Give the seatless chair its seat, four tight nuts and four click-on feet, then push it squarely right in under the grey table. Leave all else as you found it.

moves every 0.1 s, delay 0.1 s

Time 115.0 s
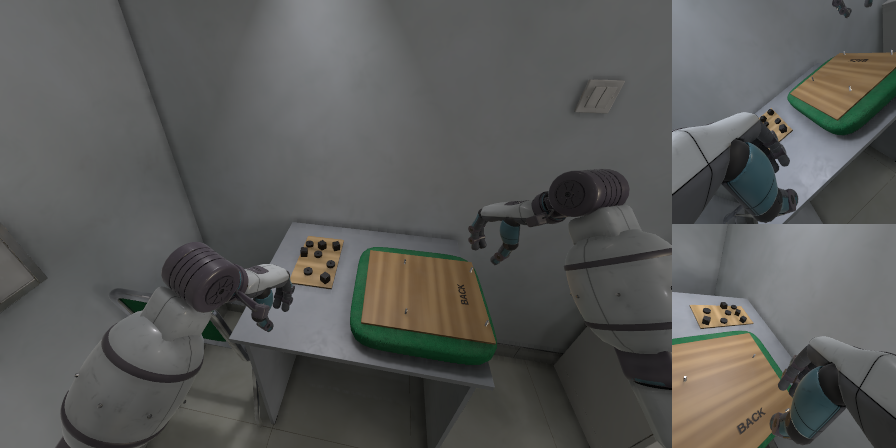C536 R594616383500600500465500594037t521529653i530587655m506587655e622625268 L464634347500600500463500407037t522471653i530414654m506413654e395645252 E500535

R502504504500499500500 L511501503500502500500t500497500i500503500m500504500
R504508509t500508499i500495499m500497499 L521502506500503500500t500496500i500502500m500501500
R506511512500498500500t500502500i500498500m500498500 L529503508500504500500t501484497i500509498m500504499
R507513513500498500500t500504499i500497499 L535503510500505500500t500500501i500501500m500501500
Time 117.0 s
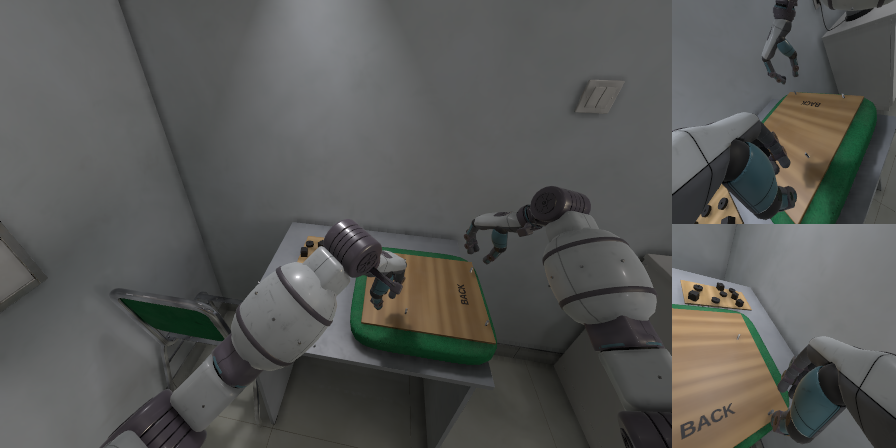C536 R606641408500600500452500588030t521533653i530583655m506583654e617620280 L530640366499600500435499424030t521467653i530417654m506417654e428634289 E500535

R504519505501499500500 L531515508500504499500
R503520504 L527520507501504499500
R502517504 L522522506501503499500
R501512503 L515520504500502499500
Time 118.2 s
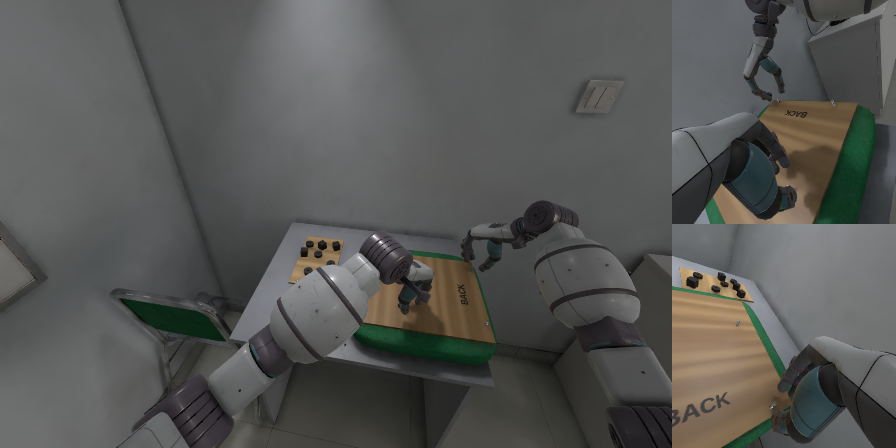C536 R608652412500600501450499587030t521533653i530583655m506583654e615621281 L548652371500600500429500430030t521467653i530417654m506417654e439633293 E500535

R500501500 L499501500
R499503500 L499503500
R498505500 L499505500
R497506499 L499506500
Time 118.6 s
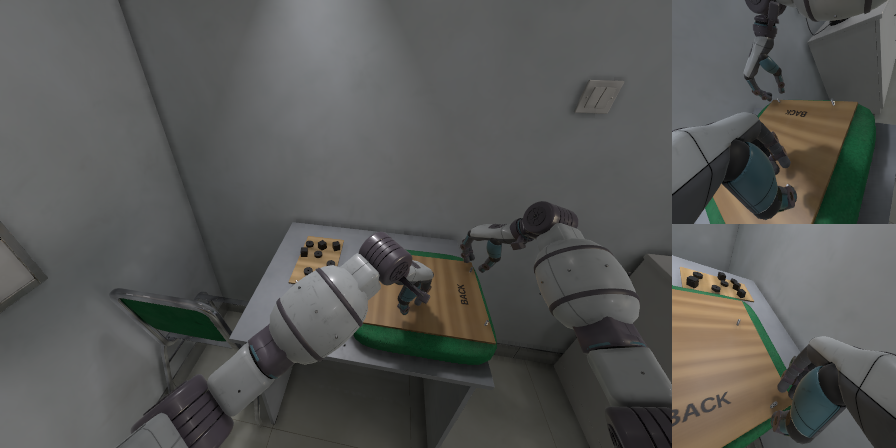C536 R608653412500600501450499587030t521533653i530583655m506583654e615621281 L547653371500600500429500430030t521467653i530417654m506417654e439633293 E500535

R498506499 L499506501
R498505499 L499506500
R499505500 L499505500
R499506500 L499506500
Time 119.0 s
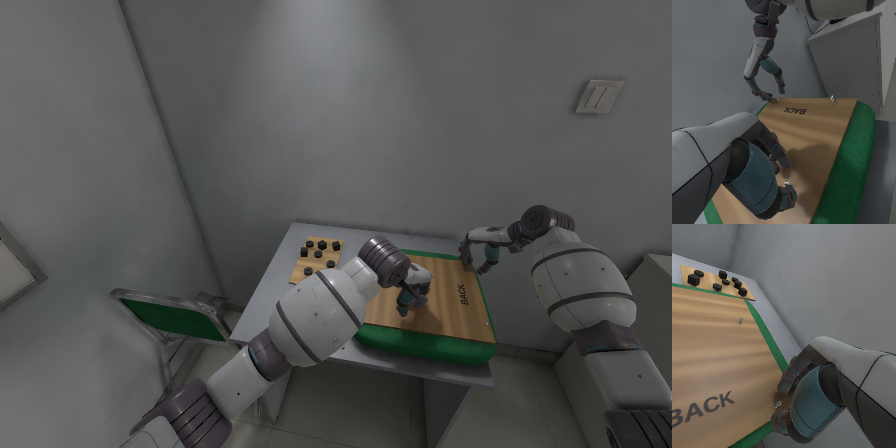C536 R607655411500600501450499587030t521533653i530583655m506583654e614622281 L547655371500600500429500430030t521467653i530417654m506417654e438634292 E500535

R500506500 L500506500
R500506500 L500507500
R500506500 L500506500
R500506500 L500506500
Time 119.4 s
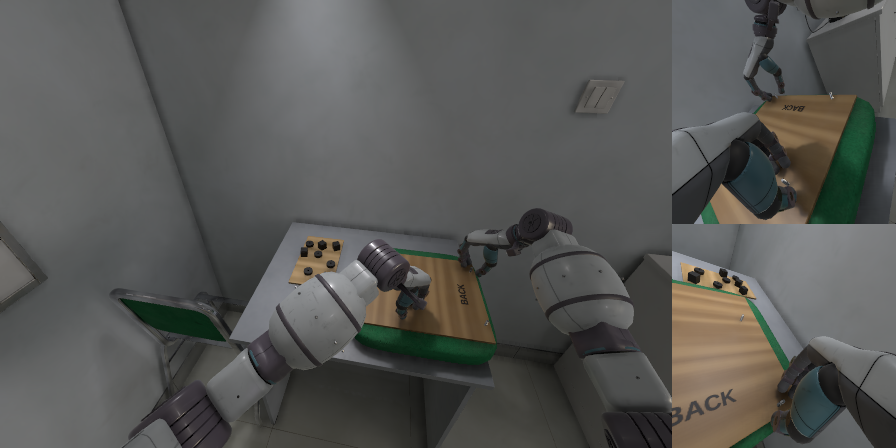C536 R607658412500600501450499587030t521533653i530583655m506583654e614623280 L547658371500600500429500430030t521467653i530417654m506417654e438634291 E500535

R500506500 L500506500
R500500500 L500500500
hold
Lt500501501
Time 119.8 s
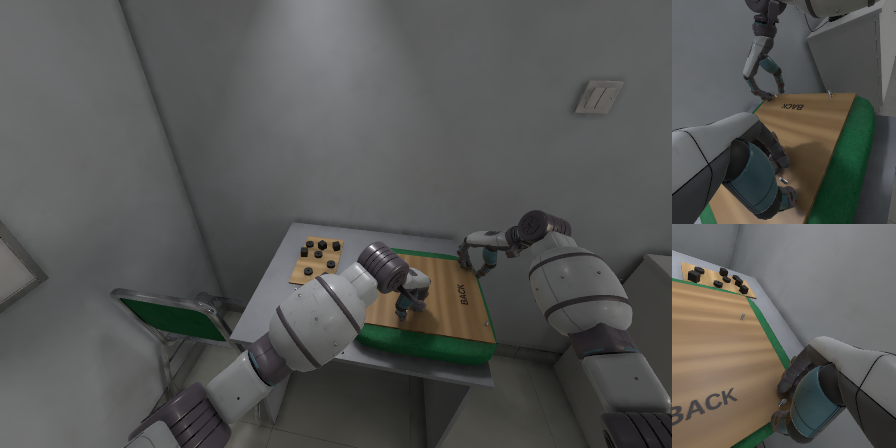C536 R607658412500600501450499587030t521533653i530583655m506583654e613623280 L547659371500600500429500430030t521467653i530417654m506417654e438635291 E500535

hold
hold
hold
R499499498499501499500i500499500m500499500 L498498500t500498500
R499498497t500504500i500495500m500496500 L497497499t500494500i500504500m500504500
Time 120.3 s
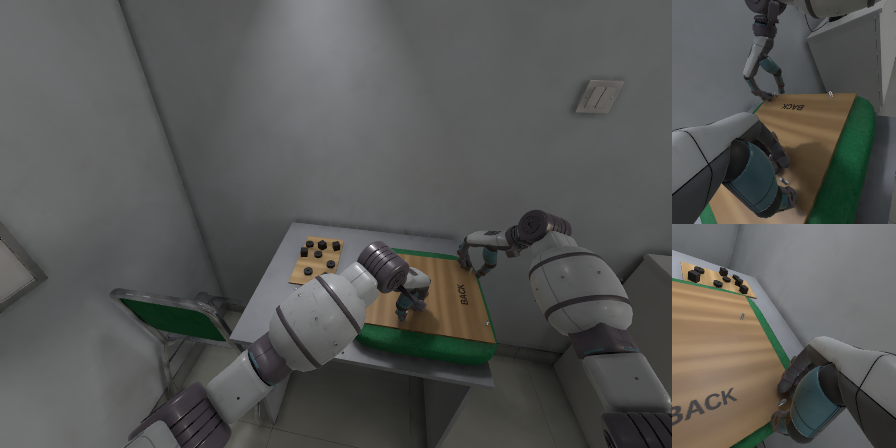C536 R607658412500600500450499587030t521533653i530583655m506583654e613623280 L547659371500600500429500430030t521467654i530417654m506417654e438635291 E500535

Ri500494500m500495500 L497498499500499501500t500494500m500505500
Rt500504500i500494500m500495500 Lt500494500i500505500m500505500
Rt500503500i500494500m500495500 L500500500500500500500t500494500i500505500m500505500
Rt500503501i500494500m500495500 Lt500495500i500505500m500505500
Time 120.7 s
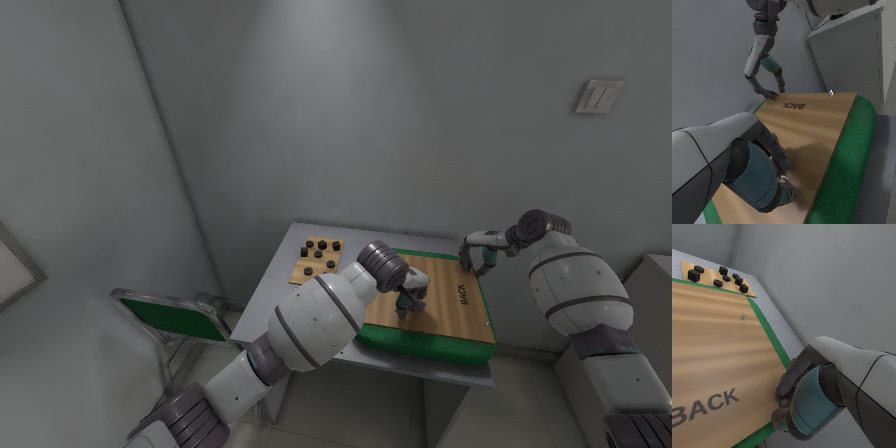C536 R607658411501600500451500587021t522537653i530577655m506578655e614623280 L546658371499600500429500429020t521461654i530421655m506421654e437635291 E500535

R499500500t500503501i500494500m500495500 Lt500495500i500505500m500505500
Rt500504500i500494500m500495500 Lt500494500i500505500m500505500
Rt500506500i500494500m500495500 Lt500494500i500505500m500505500
Rt500506500i500494500m500495500 Lt500494500i500505500m500505500
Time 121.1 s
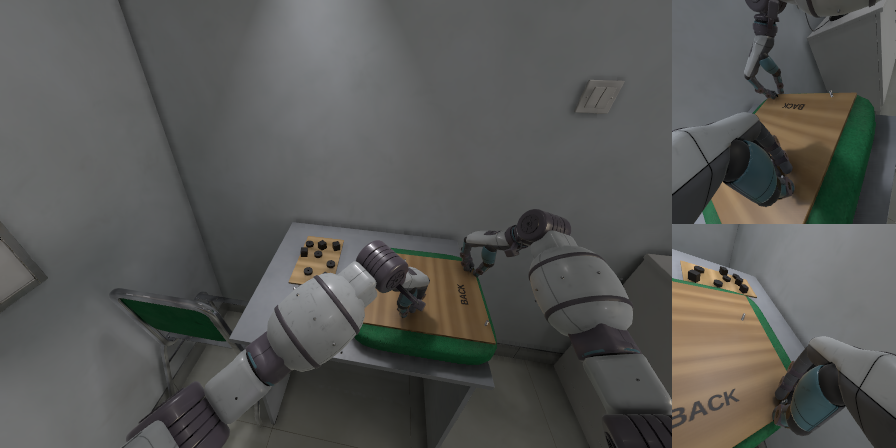C536 R606658411501600500451500587009t522541654i530569655m506571655e614623280 L546658371500600500429500430005t521454654i530428655m506428655e437635291 E500535

Rt500506500m500495500 Li500505500m500505500
Rt500506500m500496500 Lt500499499i500506500m500505500
Rt499506500i500499499m500497500 Lt501488496i500505498m500502499
Rt500510497i500494497m500497498 Lt502476490i500512494m500505496
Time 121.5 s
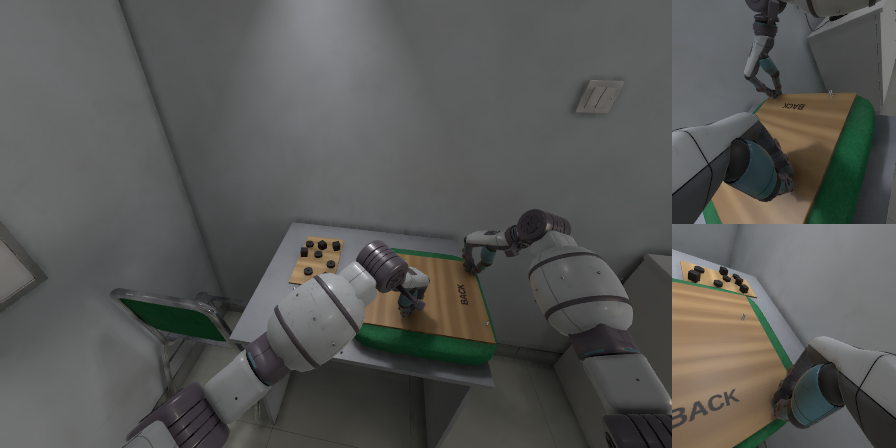C536 R606658411501600500451500587000t522548654i530565655m506565655e614623280 L546658371500600500429500430000t521451654i530434655m506435655e437635291 E500535

Rt502522491i499482493m500493496 Lt503473489i499512493m500505496
Rt503523490i499481493m500492496 Lt503474489i499511495
Rt503515494i499487495m500495498 L500500500t505473487i499512494m500503498
Rt504515494i500487495 L500500500t506473488i500513494
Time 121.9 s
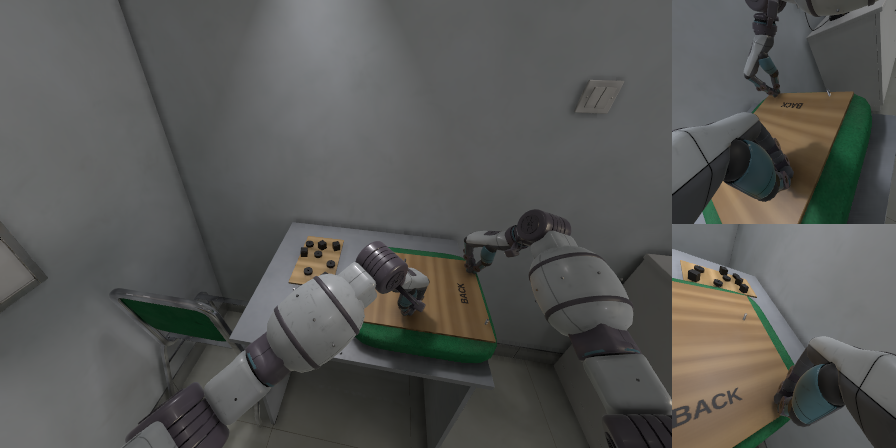C536 R606658411501600500451500587000t518552652i528561654m505561653e614623280 L546658370500600500429500429000t519445652i529437653m506439651e437635290 E500535

Rt505517494m501497499
hold
L500500500
hold
Lt507475488
Rt505517494i500490496 Lt507476488m500501500
Rm500498499 Lt508477488i499513494
Rt504512494i500494497m499501499 Lt508482490i500510495m499498500
Rt503499498i500506500m499510501 Lt506500497i501497500m498489503
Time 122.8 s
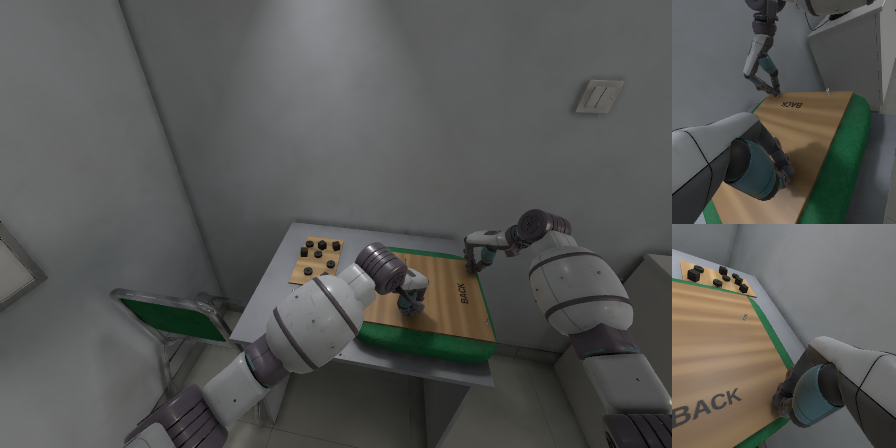C536 R607658411501600500451500587000t518551652i532559654m506561653e614623280 L545659370500600500429500429000t518443651i531436653m506439651e437635290 E500535

Rt502486500i501518502m499513502 Lt505519501i501486502m497482504
Rt502483501i501521502m498518502 Lt504524502i501482503m499481504
Ri500517501m499516502 Lt502520503i500486502m500489502
Rt500494501i499508500m501508501 Lt500509502i498494501
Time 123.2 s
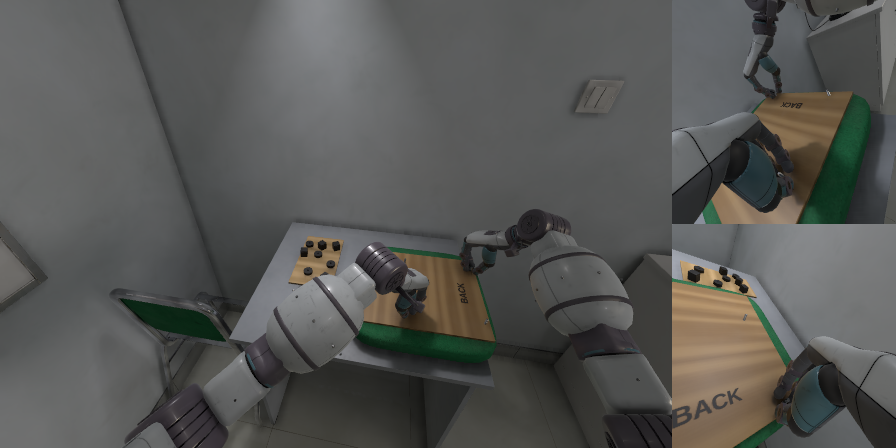C536 R606658411500600500451500587013t520540652i532574655m504574655e614623280 L546659370500600500429500429015t523458651i533424655m503422655e437635290 E500535

Rt501499501i498502499m501501500 Lt499502501i498499500m501500500
Rm501498499 Lt499499500
R501500500500497500500 L500499501500497500500i499501499m501501499
R501500501500493500500 L501498502500493500500
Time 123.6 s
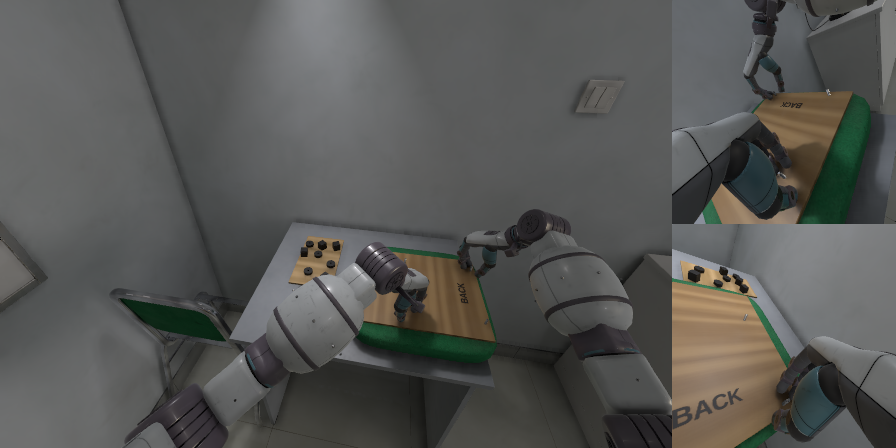C536 R606658411501600500451500587026t521534653i531581655m505581655e614623280 L546659370500600500429500430028t523466653i531418655m504418655e437635290 E500535

R501500502500489500500t500501500 L501498503500489500500i499501500m501501500
R501500503500484500500i499499500m501499500 L500499503500484500500t499499500
R502499503500481500500 L499500502500481500500t499498501i500501500m501501500
R502499503500480500500 L498501501500480501500
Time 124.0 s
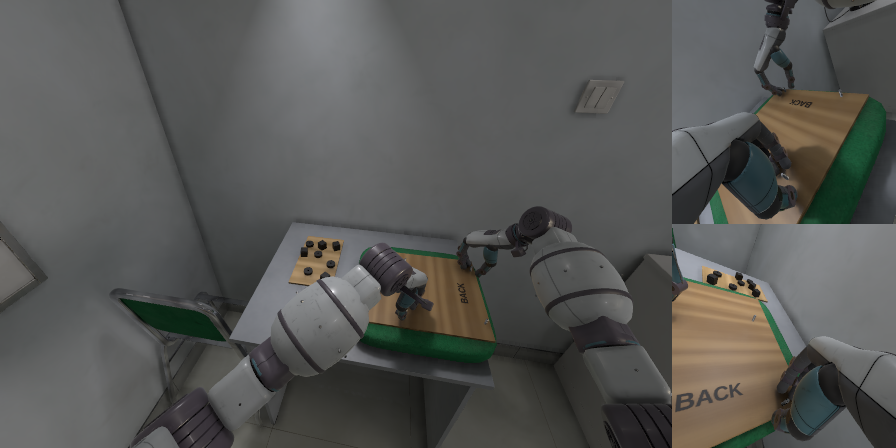C536 R607658411501600500438501578025t521535653i530581655m505581654e614620283 L546658371500600500441500419026t522465652i530419655m505419655e440637289 E500535

R502500502500483500500 L498500502500482501500
R501500502500486500500 L499500502500486501500
R500500501500492500500 L499501501500492500500
hold
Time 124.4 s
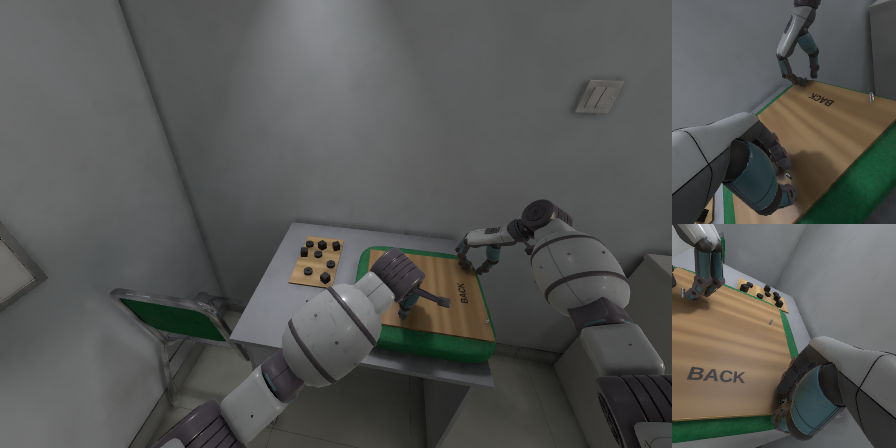C536 R607658412501600500420500560024t521536653i529580655m506580654e613614290 L545658372500600499463500407024t522464653i530420655m506420655e445639286 E500535

R500500500 L500500500500499500500
R500499500500500500500
Lt500499500i500501500m500501500
R501500502t500504500i500496500m500496500 L500500501t500496500i500504500m500504500
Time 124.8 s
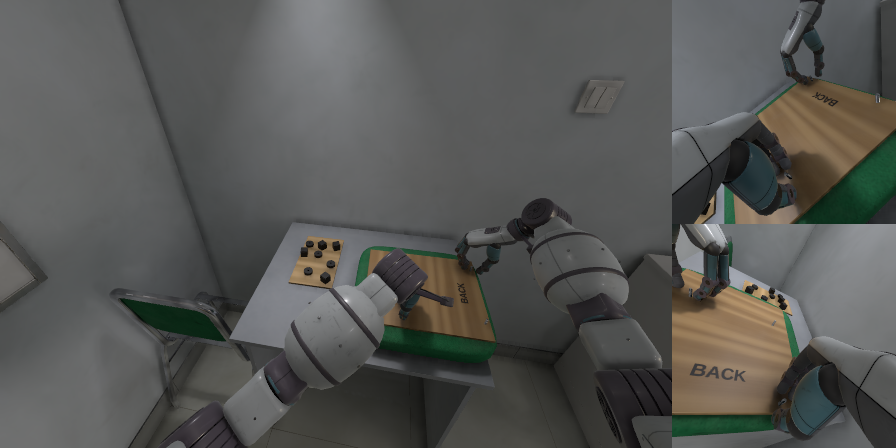C536 R607658412501600500419500558024t521536653i529580655m506580654e613613291 L545658372501600499466499406024t522464653i530420655m506420655e446640285 E500535

R502500504t501503500i500498500m500499500 L501500503t500496499i500503499m500502499
R501500504t501509498i500494498m500497499 L501500504t500490497i499507498m500504498
Rt500502500i500497500m500498500 Lt500498500i500503500m500503500
Rt500503500i500497500m500496500 Lt500499501i500502501m500503501
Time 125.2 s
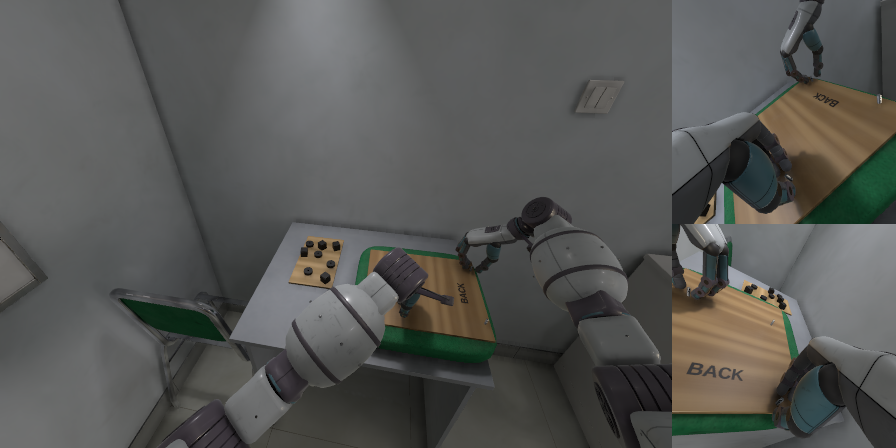C536 R608658413501600500419500558017t522540653i529576654m506578654e613612292 L545658373500600499466499406014t522458652i530424654m506423654e447639286 E500535

Ri500498501m500496501 Lt500501501i500502501m500503501
Rt500503500i500496500m500496500 Lt500497500i500504500m500505500
Rt500503500i500496500m500495500 L500500500t500496500i500505500m500505500
Rt500503500i500495500m500495500 Lt500496500i500505500m500505500
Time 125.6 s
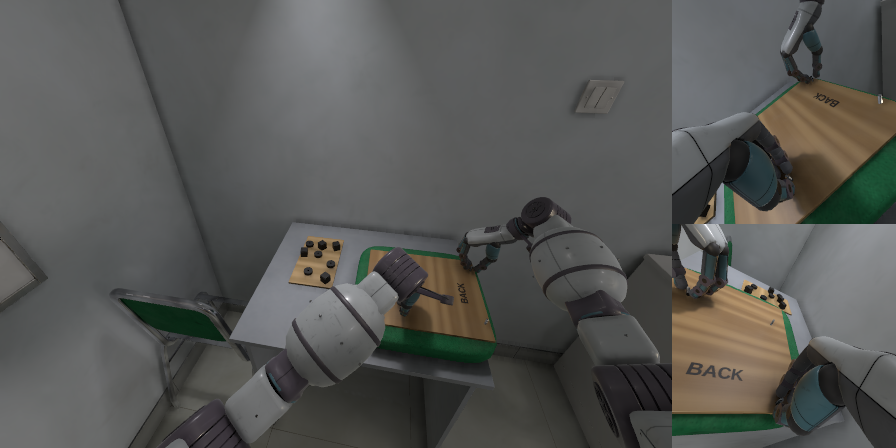C536 R608658414501600500419500558009t522543653i529572655m506573655e612612292 L545658373500600499466500406009t522457653i530428655m506427655e447639286 E500535

Rt500503500i500495500m500495500 Lt500496500i500505500m500505500
Rt500503500i501500500m500495500 Lt500498500i500503500m500505500
Rt499503501 Lt500492498i500506498m500502499
Rt500502500i500496499m500499500 Lt501484494i499511495m500503497
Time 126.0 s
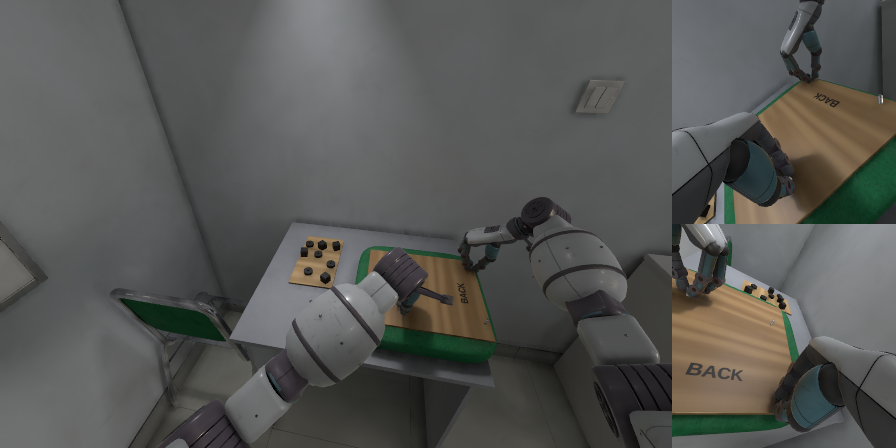C536 R608658414501600500419500558001t522546653i530569655m506567655e612612292 L545658373500600499466500406000t522454653i530432655m506434655e447639286 E500535

Rt501510496i499490497m500498498 Lt503478491i499515493m500504496
Rt502518492i499484494m500495496
Rt502521491i499483493m500495496 Lt504480492i499516493m500503499
Rt503520492m500496498
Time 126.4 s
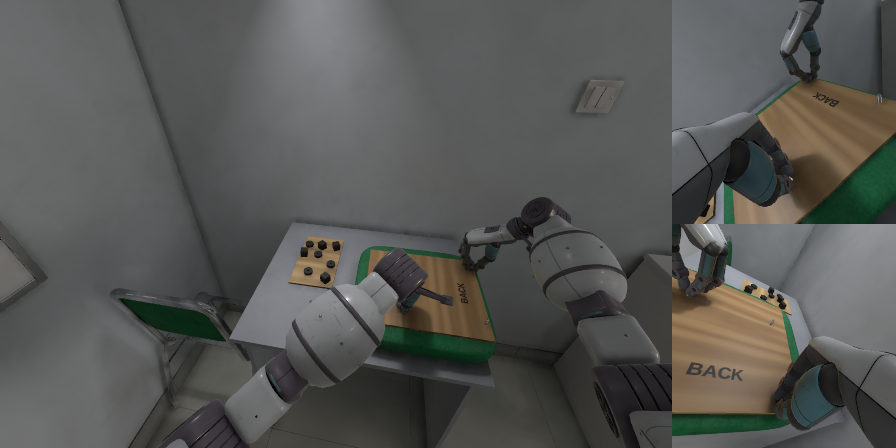C536 R608658414501600500419500558000t521548653i530568655m506564653e612612292 L545658373500600499466499406000t520450652i530433654m506437651e447639286 E500535

Rt503515494i499485494m500498500
Rt503508497i500490496m500501501
Rt503506498i500491497m500502501
Rt502507498
R502500497499501500500 L498499501500502501500
R503500492499504500500 L496499502501504500500
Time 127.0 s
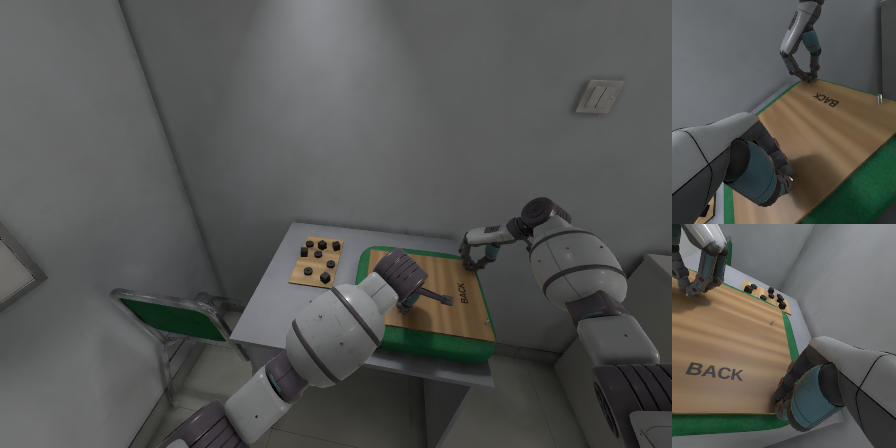C536 R608658414501600500419500558000t521548652i530568655m506563653e612612292 L545658373500600499465499406000t520450652i528433654m506438651e447639285 E500535

R504500487500507500500t502508497 L494499504500507500500
R505500483500508500500t503510497i499488496m500499500 L492499504500508500500
R506500479500509500500t504512496i499486495m500498499 L491499506500509500500
R505500478500510500500t504514496i499484494m500497499 L491499506500510500500
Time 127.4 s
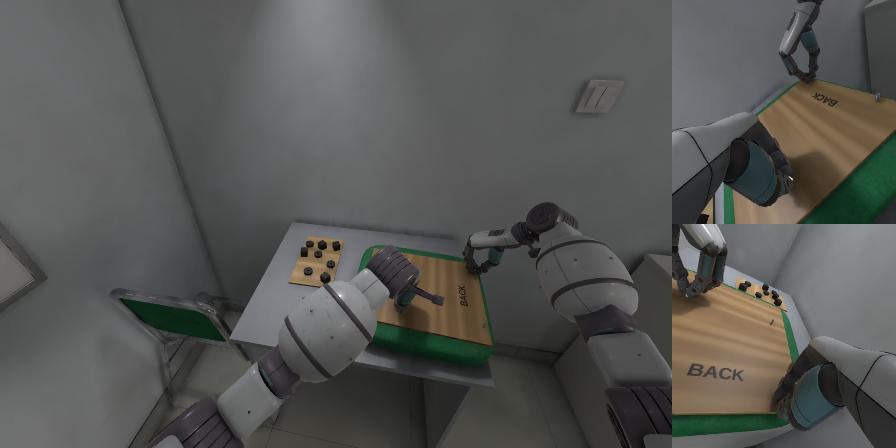C536 R609658409500600500424500565000t520550652i530569655m506563653e615616286 L543658374500600500458500409000t520451652i528433654m506439651e444638286 E500535

R505500476500512500500t504515495i499482493 L490499507500511500500
R504500475499512500500t504517494i499481492m500496499 L490499508500512500500
R503500473499513500500 L490499509500513500500e483489510
R502500472500514500500t505518493i500479492m501496498 L490499509500514500500
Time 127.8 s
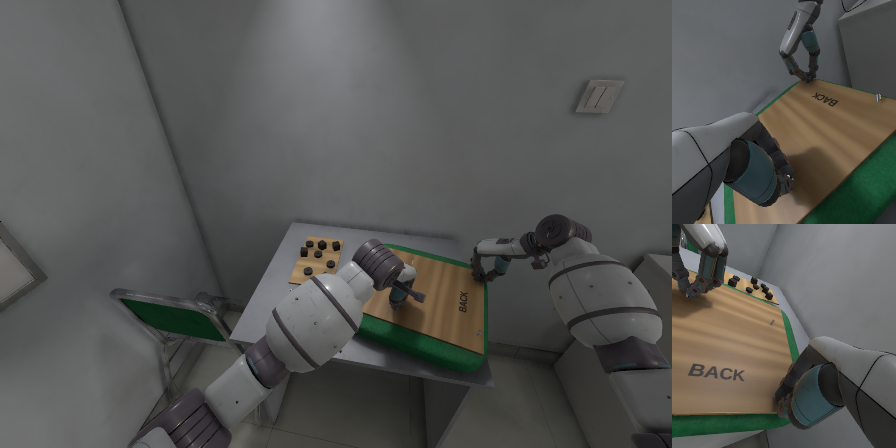C536 R610658399500600500437500577000t520551652i528569655m506561653e620623274 L540658376500600500442500418000t521451652i528433654m506439651e438636289 E500535

R501500471500514500500 L490499510500515500500
R499500470499514500500 L490499511500515499500
R498500469499515500500 L491499512500515499500
R496500468499516500500 L492499512500515500500
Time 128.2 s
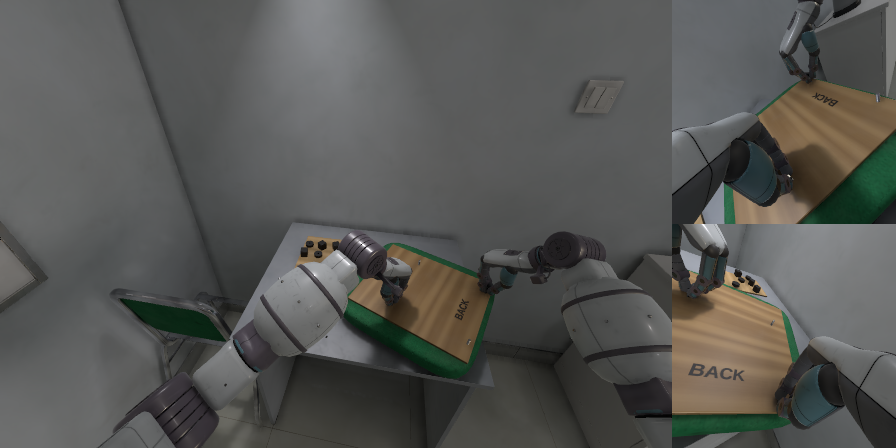C536 R610658388500600500454500589000t520551652i529568656m507561653e623630259 L536658380500600500426500432000t521451652i528433654m506439651e432632293 E500535

R494500467499516500500 L492499513500516500500
R492500467499516500500e495517466 L493499513500516500500
R491500468500516500500e491518468 L494499514500516500500
R489500469500516500500 L495499514500516500500
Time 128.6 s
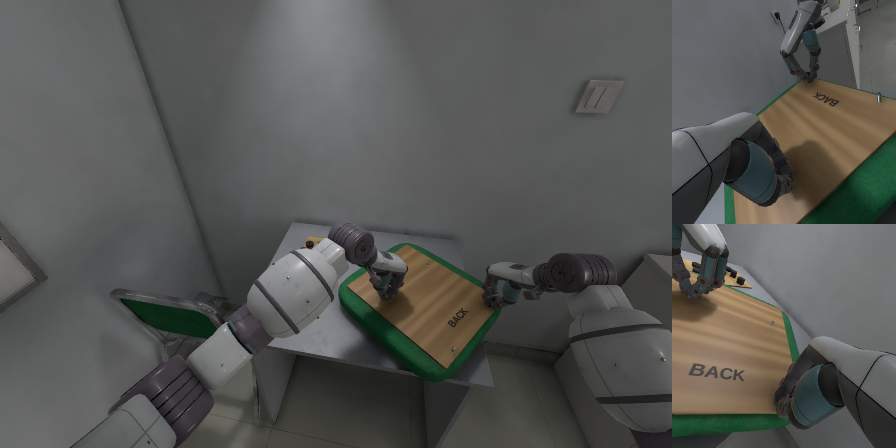C536 R608658375500600500476500597000t520551652i529568656m507561652e623636245 L534658384500600500413500451000t521450652i528433654m506439651e430627298 E500535

R488500469499516500500 L496499514500517500500
R486500470499516500500 L497499514500517500500
R485500471499516499500 L498499514500516500500
R484500473499516499500 L499498515500516500500
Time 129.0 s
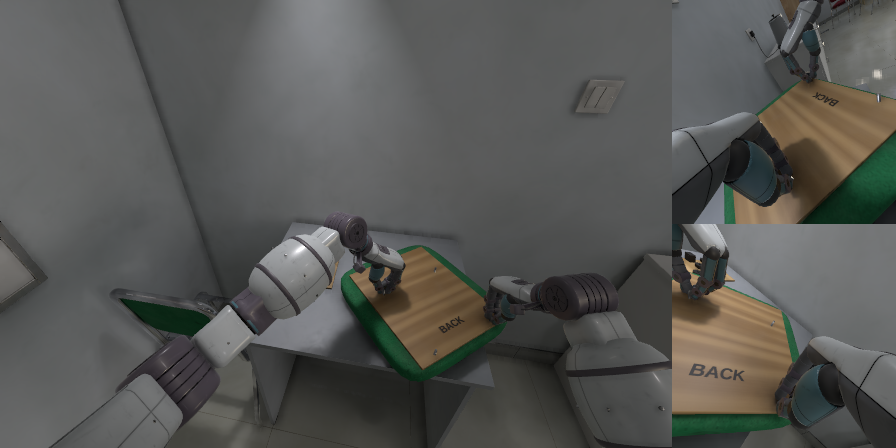C536 R603658364500600501499499600000t520551652i529568656m507561652e618643233 L532658390500600500404499473000t521450652i528432654m506439651e432621303 E500535

R483500474498516500500 L500499514500516500500
R482500475498515500500t504517494i500478491 L501499514501515500500
R481501477499515499500 L501499513501514500500
R480500478499514499500 L502499513501514500500
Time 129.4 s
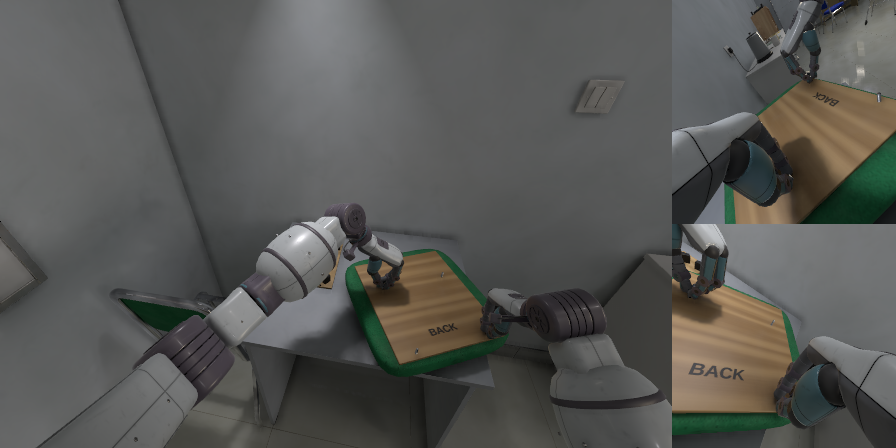C536 R596658354500600500521500598000t521552652i533567656m507561652e610649225 L532658395500600500400500494000t521450652i528432654m506439651e438614309 E500535

R480500480499514500500t502517493i495488494m500495498 L503499512500514500500
R481500484499513500500i496492496m500495498 L504499512500514500500
R482501486499512500500 L505499511500513500500
R482501487499512500500i499489495 L506499510500512500500t502481493i501518493
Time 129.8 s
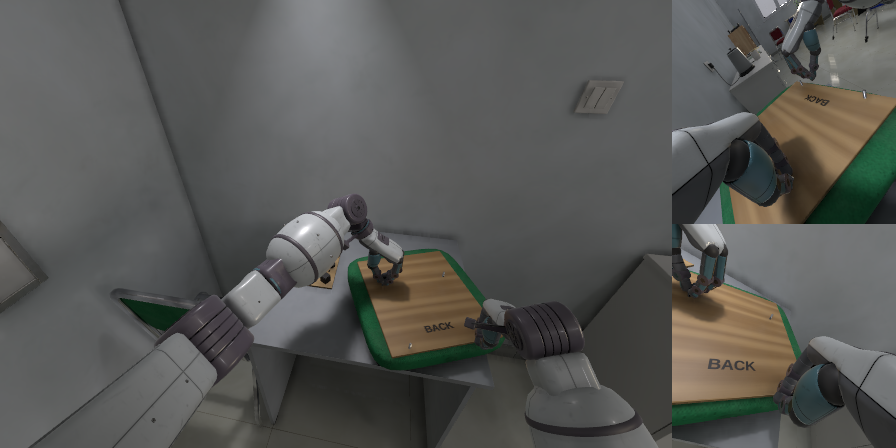C536 R588658346500600500540500592000t519555651i530560653m506562653e600654221 L533658399500600500401500514000t522450652i528432654m506439651e446607314 E500535

R483501489499511500500 L506499509501511500500
R484501491500510500500 L506499508501510501500e520477511
R486500492500508499500 L505499507500509501500t503482493i498515494e517475510
R487500493499507500500t504508497i499493497m500497499 L503499507500508501500m501503499e516477509
